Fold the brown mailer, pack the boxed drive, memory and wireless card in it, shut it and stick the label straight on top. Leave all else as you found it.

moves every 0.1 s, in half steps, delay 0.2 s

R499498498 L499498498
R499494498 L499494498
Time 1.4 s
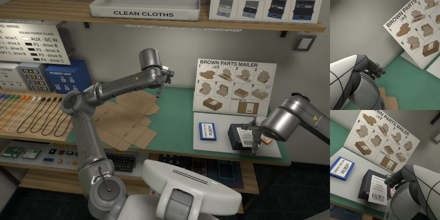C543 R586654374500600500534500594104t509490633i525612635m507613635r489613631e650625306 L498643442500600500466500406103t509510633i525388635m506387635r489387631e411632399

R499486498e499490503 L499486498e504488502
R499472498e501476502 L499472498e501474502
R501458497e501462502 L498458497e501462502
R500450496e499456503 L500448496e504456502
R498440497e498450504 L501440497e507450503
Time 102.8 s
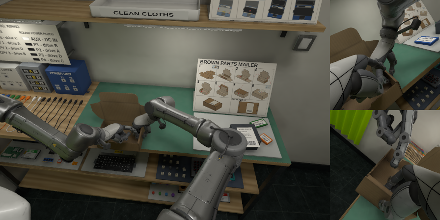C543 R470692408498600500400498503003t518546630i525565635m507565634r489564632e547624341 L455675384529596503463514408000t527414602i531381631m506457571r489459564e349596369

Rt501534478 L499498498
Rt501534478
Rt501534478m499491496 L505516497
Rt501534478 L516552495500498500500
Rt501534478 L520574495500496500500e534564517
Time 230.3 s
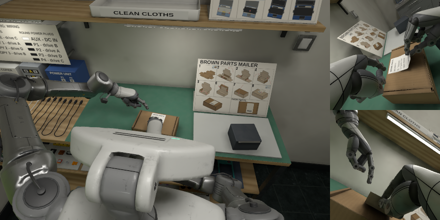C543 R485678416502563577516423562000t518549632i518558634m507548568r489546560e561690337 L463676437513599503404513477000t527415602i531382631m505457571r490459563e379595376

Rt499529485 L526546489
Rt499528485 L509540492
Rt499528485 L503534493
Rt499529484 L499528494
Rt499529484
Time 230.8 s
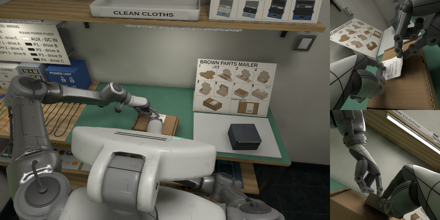C543 R485678416502563577516423562000t518549632i518558634m507548568r489546560e561690338 L472686435514599503404515477000t527415602i531379630m505457571r490459563e382602379

Rt499529484 Li500504502
Rt499529485 L505518497
Rt499529485
Rt499529485 Li500506503
Rt499524488i507464477
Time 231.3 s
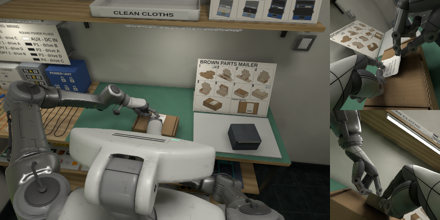C543 R485678416502563577516423562000t518548632i518558634m507548568r489546560e561690338 L472687434517598504404518476000t527415602i531376629m505457571r490459563e381605378

Rt499509496i502485493 Li500507503
Rt500499500i500501500 Li500509504
Li500509504
Rt500499500i500501500 Li500510504
Rt500499500 Li500511504
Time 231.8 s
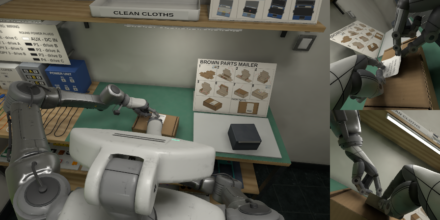C543 R485678416502563577516423562000t518547632i518559635m507548568r489546560e561690338 L472687435518598504405518476000t527415602i531377629m505457571r490459563e381605378

Rt500497500i500502500 Li499511504
Rt498490501i499507500m500500502r500499503 Li499512504
Rt497484501i499511500m500497505r500499506 Li499512504
Rt497482502i499509501m500499507r500499507 Li499513505
Rt497485502i499504501m500500504r500499506
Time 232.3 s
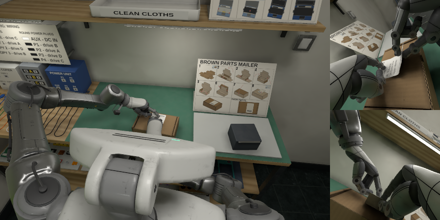C543 R485678416502563577516423562000t517541632i517564635m507548569r489546562e561690338 L472687435518598504405518476000t527415602i531378630m505457571r490459563e381605378

Rt498489501m500500502r500499505 Li499514505
Rm500500502r500499504
hold
Rt500499501m500500502 Li499515505
Rt500501501m500500502 Li499515505
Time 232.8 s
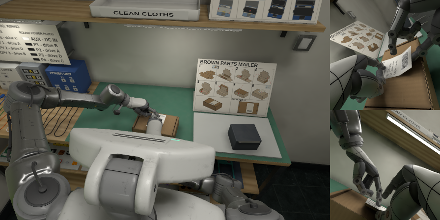C543 R484678416502563577516423562018t514524634i516571636m507546575r489544571e560690338 L472687435518598504405518476000t527415602i532379630m505457571r490459563e381605378

R503500498t500503501m500500502 Li499516505
R500500493492500503500t501504500m500500502
R499500487486500504500t501504500m499500502 Li498516505
R498498478484500505500t501503500m499500502 Li498516505
R496496467488498503500t500502500m500501502 Li498517505
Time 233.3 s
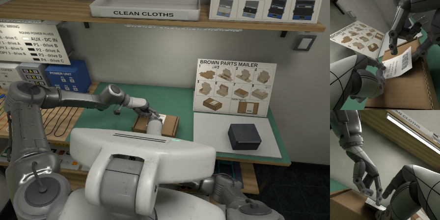C543 R485678415502566575517426565015t515527635i516571636m507546578r489544571e559691337 L472687435518598504405518476000t527415602i532380631m505457571r490459563e381605378

R499498468489500502500e494506494 Li498517505
R501498471494500501500
R510498470498500501500 Li498518505
R522496467503500498500
R540492466510500496500 Li498518505
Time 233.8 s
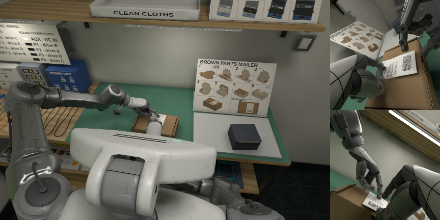C543 R484678408499572569518432571012t515530635i516570636m507547580r489544571e558693334 L473687435518598504405518476000t527415602i531380631m505457571r490459563e381605378

R552488466515498498500e558502480
R557488474515488498500e587490481
R554488485513476499500e610476481 Li498518505
R550486490512468500500e622464480 Li499519505
R547486492511464503500e628452479
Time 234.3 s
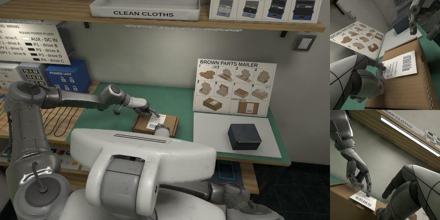C543 R495675400497565576513425565012t515530635i516570636m507547580r489544571e577692329 L473687434518598504405518476000t527415602i531380631m505457571r490459563e381605378

R546486495509462504500
R547486496510462501500 Li498519505
R547486496510462501500
R547486496511460503500e607422459
R547486496511460503500 Li498519505
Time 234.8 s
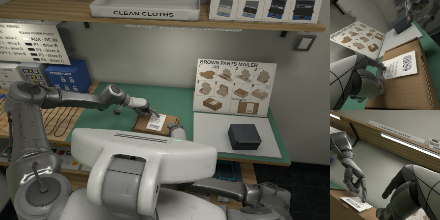C543 R504672399475559577495420560012t515530635i516570636m507547580r489544571e601681323 L473687435518598504405518476000t527415602i531381631m505457571r490459563e381605378

R545488496508462502500
R529494498506474501500 L497522495
hold
R501500502
Li499519505
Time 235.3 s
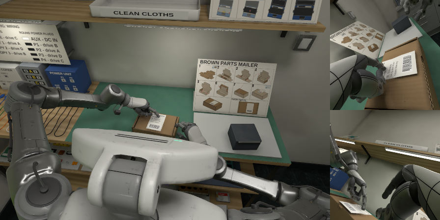C543 R514668397451552570479415548012t515530635i516570636m507547580r489544571e622666312 L473687434518598504405518476000t527415602i531381631m505457571r490459563e381605378

hold
hold
R498500501
Li499520505
R498500501
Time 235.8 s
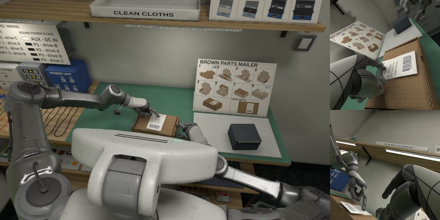C543 R514668397450552570479415548012t515530635i516570636m507547580r489544571e622666312 L473687434518598504405518476000t527415602i531381631m505457571r490459563e381605378

hold
hold
L496498493
L494478487
L488478462
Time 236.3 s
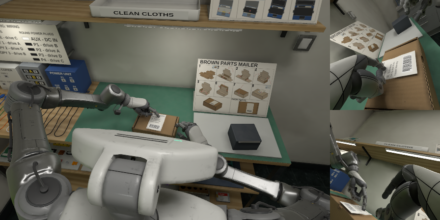C543 R514669397451552570479415548012t515530635i516570636m507547580r489544571e622666312 L473686434518598504405518476000t527415602i531384632m505457571r490459563e381604378

L479492440i498511502
L481514446i499505501
L489532471i499501501
L498534489i501499500
L500528493i503499500
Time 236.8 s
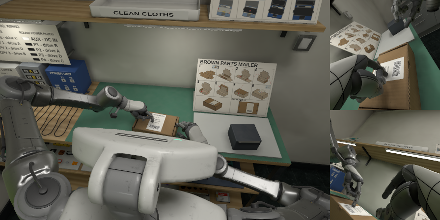C543 R514668397450552570479415548012t515530635i516570636m507547580r489544571e622666312 L469684425515599505404516476000t527415602i527397635m505457571r490459563e376599374

L500506486497502507500i503498500
L499484472i504498500
L495484458i504498500
L490498450i503493498
L490520461i500492497
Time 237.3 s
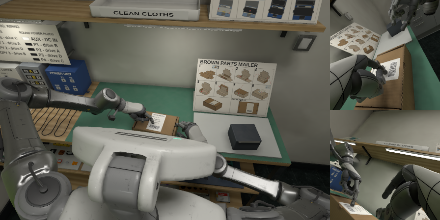C543 R514669398450552570479415549012t515530635i516570636m507547580r489544571e622666312 L468683421515599503404515476000t527415602i531392635m505457571r490459563e374596372

L496532482i499493497
L499526494i499495498
hold
hold
hold
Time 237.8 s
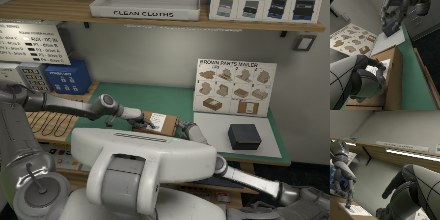C543 R514668397451552570479415548012t515530635i516570636m507547580r489544571e622666312 L466687415515599504404516477000t527415602i531379630m505457571r490459563e371599371

L499472503
L490438506i500503501
L465430512
L437446516i500501500
L415462522i500499500
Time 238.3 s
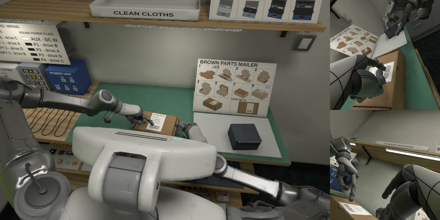C543 R514669398450552570479415548012t515530635i516570636m507547580r489544571e622666312 L464678417514599503404514477000t527415602i531382631m505457571r490459563e370591368

L410468526
L408472529
L409472528
L410470526
L415472522
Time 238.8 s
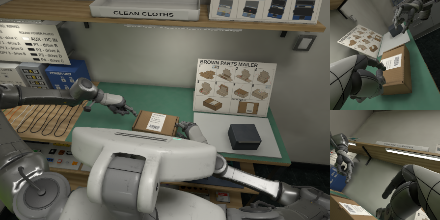C543 R514669398450552570479415548012t515530635i516570636m507547580r489544571e622666312 L441670424514599503404514477000t527415602i531381631m505457571r490459563e360589358

L447482514
L482494504
hold
hold
R520478490i500501500
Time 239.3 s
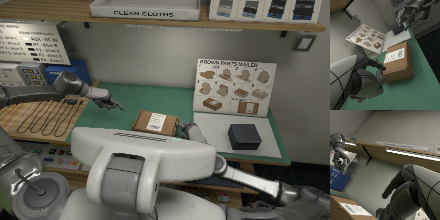C543 R514669398451552570479415548012t515530635i516570636m507547580r489544571e622666312 L429666427514599503404514477000t527415602i531381631m505457571r490459563e357589354

R536456482t500496500i500504500e535454485 L501498497
R546446479t499493499i500508500
R546446479t499491499i500510500
R546448479
R542450481
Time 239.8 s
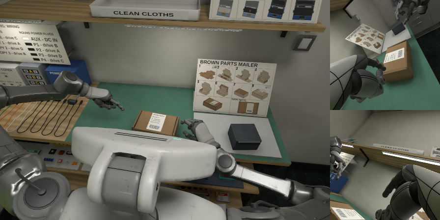C543 R522659394451552570479415549022t514524634i516578636m507547580r489544571e630656307 L429666427513599503404514477000t527415602i531381631m505457571r490459563e357589354

R527466486500500500500
hold
hold
hold
hold
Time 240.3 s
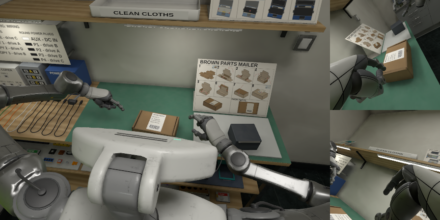C543 R528652391451552569479415549027t514521634i516581636m507547580r489544571e634649303 L429666427513599503404514477000t527415602i531381631m505457571r490459563e357589354

hold
hold
hold
hold
hold
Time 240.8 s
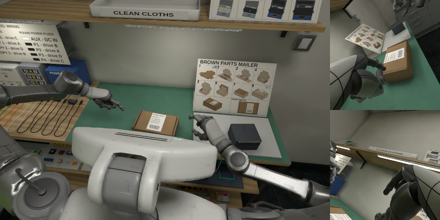C543 R528652391451552569479415549027t514521634i516581636m507547580r489544571e634649303 L429666427513599503404514477000t527415602i531381631m505457571r490459563e357589354

hold
hold
hold
hold
hold
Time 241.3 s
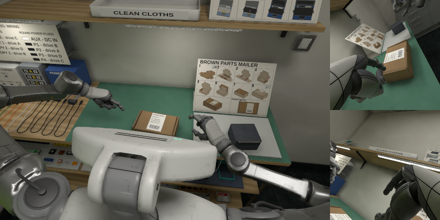C543 R528652391451552569479415549027t514521634i516581636m507547580r489544571e634649303 L429666427513599503404514477000t527415602i531381631m505457571r490459563e357589354

done
